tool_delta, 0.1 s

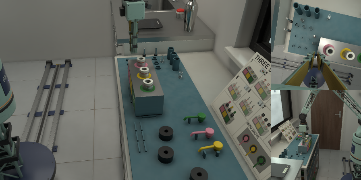R -8 537 1113, 0 100 1, 20 1 -98, 12. Base. Camera 716, 0 58 81, 100 0 0

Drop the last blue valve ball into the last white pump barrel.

R505545475499499503488 B500500500
